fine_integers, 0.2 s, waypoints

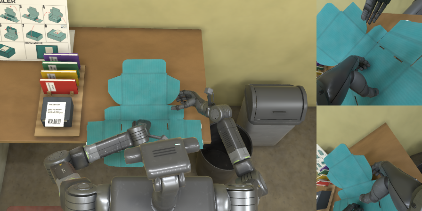R 546 -92 915, 5 93 -37, 90 -20 -38, 78, tips 15 1 124, 21 96 125, 4 92 125, -12 93 122, -27 94 108. L 417 37 823, -9 2 -100, -98 18 9, 72, tips 15 -3 124, 21 -90 125, 4 -90 125, -12 -91 122, -27 -93 108. Base. Camera -318 75 2420, 49 -5 -87, -2 -100 5
54562,-9234,91514,-17367,-10612,-7760,7778,1517,138,12429,2059,9600,12482,392,9231,12513,-1242,9283,12168,-2725,9364,10757,41691,3722,82283,19756,-23687,-1066,7229,1496,-260,12432,2081,-8990,12524,366,-8989,12477,-1241,-9129,12158,-2747,-9290,10788,0,0,0

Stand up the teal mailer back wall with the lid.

51541,-10017,91649,-15062,-14449,-8190,7495,1522,133,12428,2159,8941,12580,395,9250,12506,-1238,9332,12164,-2719,9382,10758,41476,3826,81703,19616,-23694,-1271,7411,1526,-238,12430,2096,-9138,12528,415,-9124,12525,-1238,-9143,12158,-2824,-9249,10773,29,62,-5
